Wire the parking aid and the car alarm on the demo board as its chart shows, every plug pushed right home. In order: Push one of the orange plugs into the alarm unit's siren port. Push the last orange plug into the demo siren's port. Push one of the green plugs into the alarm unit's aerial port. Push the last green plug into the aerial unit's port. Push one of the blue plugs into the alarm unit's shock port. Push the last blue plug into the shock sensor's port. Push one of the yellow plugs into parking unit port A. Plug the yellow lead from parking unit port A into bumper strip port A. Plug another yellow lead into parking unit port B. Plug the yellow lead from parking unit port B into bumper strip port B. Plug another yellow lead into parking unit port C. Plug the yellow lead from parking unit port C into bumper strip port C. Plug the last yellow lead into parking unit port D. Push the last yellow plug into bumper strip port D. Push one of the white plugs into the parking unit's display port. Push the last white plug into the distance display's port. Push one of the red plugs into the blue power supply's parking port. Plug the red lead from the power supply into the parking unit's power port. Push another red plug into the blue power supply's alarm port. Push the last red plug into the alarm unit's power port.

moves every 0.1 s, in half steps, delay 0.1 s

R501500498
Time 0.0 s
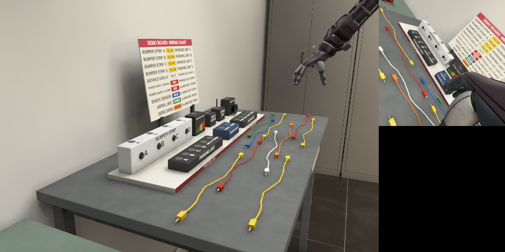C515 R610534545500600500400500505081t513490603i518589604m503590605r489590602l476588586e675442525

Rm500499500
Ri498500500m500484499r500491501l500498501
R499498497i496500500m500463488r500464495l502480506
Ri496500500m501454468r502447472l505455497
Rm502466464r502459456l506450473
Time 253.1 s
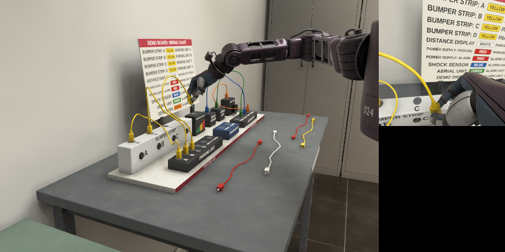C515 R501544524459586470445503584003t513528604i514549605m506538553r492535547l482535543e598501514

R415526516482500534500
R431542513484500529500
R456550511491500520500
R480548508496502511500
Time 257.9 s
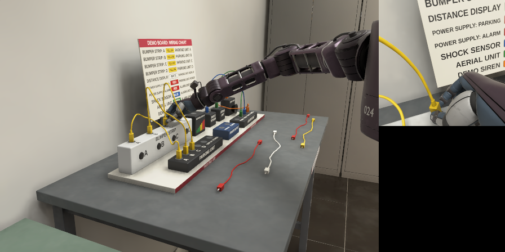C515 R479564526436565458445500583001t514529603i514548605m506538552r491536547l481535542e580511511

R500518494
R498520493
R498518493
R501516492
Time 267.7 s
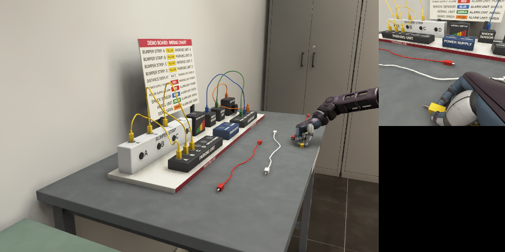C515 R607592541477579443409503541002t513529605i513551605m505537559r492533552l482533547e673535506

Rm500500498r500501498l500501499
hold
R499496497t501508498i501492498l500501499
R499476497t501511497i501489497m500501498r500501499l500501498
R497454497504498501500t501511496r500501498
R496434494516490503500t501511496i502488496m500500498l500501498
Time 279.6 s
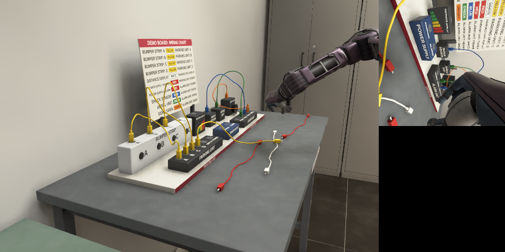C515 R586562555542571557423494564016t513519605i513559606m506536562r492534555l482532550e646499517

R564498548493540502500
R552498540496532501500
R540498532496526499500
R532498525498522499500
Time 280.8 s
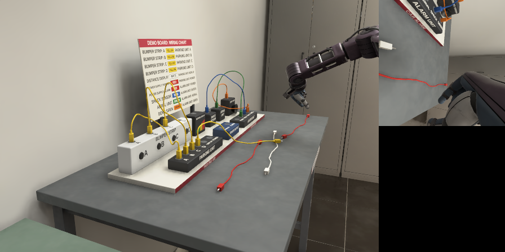C515 R619562579563577511480503598016t513519605i513559606m506536562r492534555l482532550e648497517

hold
hold
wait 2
R497500497
hold
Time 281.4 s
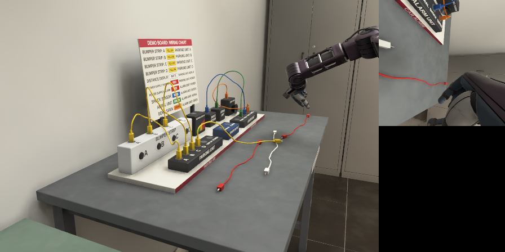C515 R619562579563577511480503598016t513519605i513559606m506536562r492534555l482532550e648497517

hold
hold
B503502500
B512508500
B524516500
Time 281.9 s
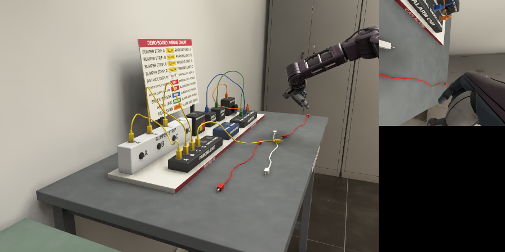C515 R619562579563577511480503598016t513519605i513559606m506536562r492534555l482532550e647497517

B535523500
B543529500
B547532500
B548532500
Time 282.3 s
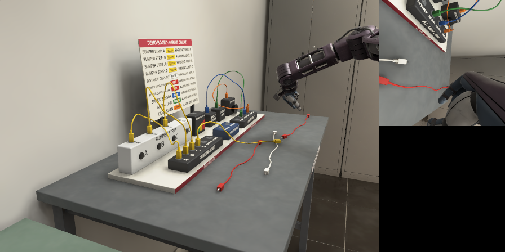C515 R605562568563577511480503598016t513519605i513559606m506536562r492534555l482532550e634497507

B544529500
B538525500
B528518500
B516511500
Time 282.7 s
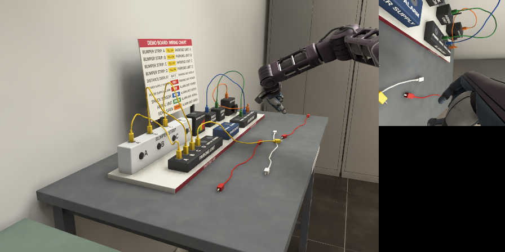C515 R588562555564576511480503598016t513519605i513559606m506536562r492534555l482532550e616498492

hold
hold
hold
hold
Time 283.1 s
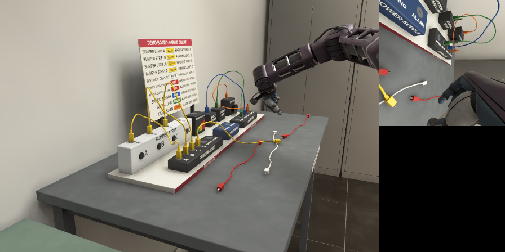C515 R583562551564576511480503598016t513519605i513559606m506536562r492534555l482532550e612498489

hold
hold
hold
hold
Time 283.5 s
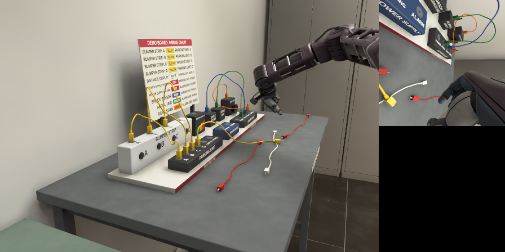C515 R583562551563577511480503598016t513519605i513559606m506536562r492534555l482532550e612497489

R502530501
R504562501
R505580504
R505578504
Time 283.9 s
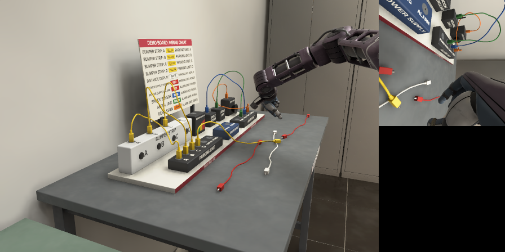C515 R584566551563577511480503598016t513519605i513559606m506536562r492534555l482532550e610500489

R507566504
R506550502
R504526501
hold
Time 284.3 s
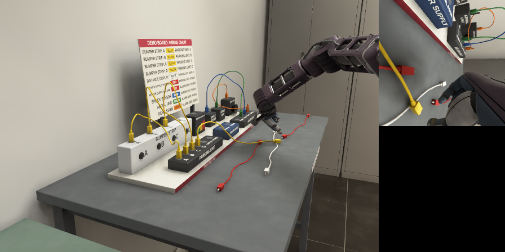C515 R585581553564576510480503598016t513519605i513559606m506536562r492534555l482532550e604506489

hold
hold
hold
R501510496500490506500
R504520493498480512500
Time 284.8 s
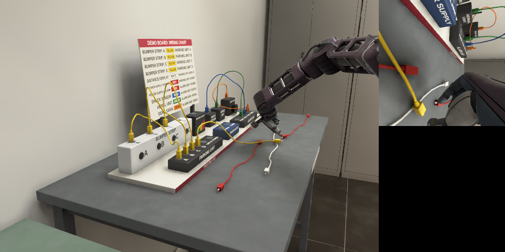C515 R585583553563577511480503598016t513519605i513559606m506536562r492534555l482532550e603507489

R505526491496478513500
R504526495496480511500
R501524496
R501518498499496502500
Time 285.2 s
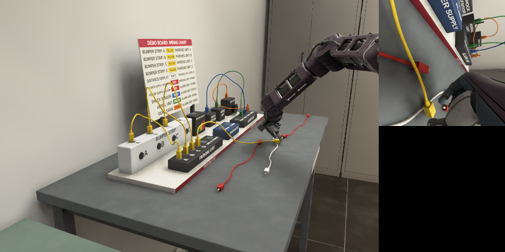C515 R586589552555582517466502594016t513519605i513559606m506536562r492534555l482532550e606504489

R499510497
hold
hold
hold
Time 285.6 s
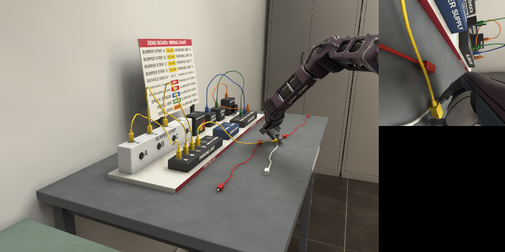C515 R586591552554582518465502594016t513519605i512559606m506536562r492534555l482532550e605505489

R497500497t500506500i500494500
hold
R497500497t500506500i501493500
R497500495t500505500i501491500
Rt500505500i501491499
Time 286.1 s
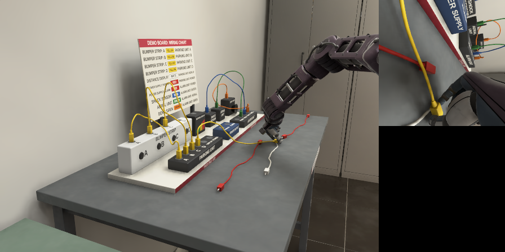C515 R585591552554582518465502594009t513525605i512557606m506536562r492534555l482532550e605506489

Rt500505500i502489499
Rt500505500i502490499
Rt500505499i501492498
Rt501511497i502485496m500500499r500500499l500501499
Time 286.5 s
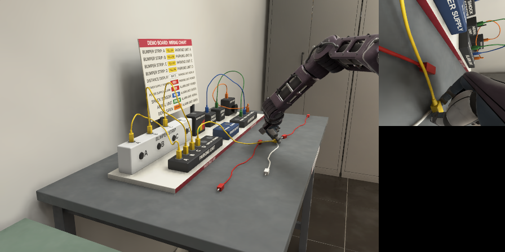C515 R585591552554582518465502594003t513528605i513551607m506536562r492534555l482532550e605506489

Rt501517494i503481493m500500497r500500497l500500498
Rt502518494i503482493
Rm500500497r500500498l501500498
Rm500500497r500500498l501501498
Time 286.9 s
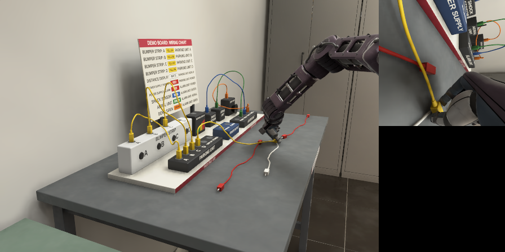C515 R585591552554582518465502594001t512529605i513549607m506536560r492534553l482533548e605506489

Rr500500498
R501498498m500500497r500500498l500500498
R501482498
R501458498499500502500m500500498r500500498l500500498
R499428496497500510500
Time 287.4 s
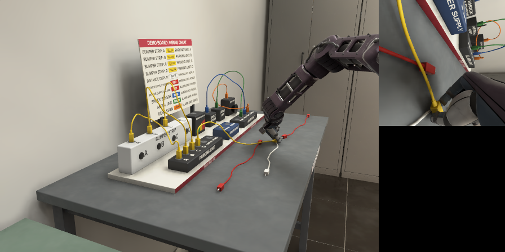C515 R585591552554582518465502594001t512529605i513549607m506537556r492534550l483533545e606505489

R497410489493498516500m500501498r499501498
R490410465489498520500
R478420438489498522500e566446486
R470440417489498522500
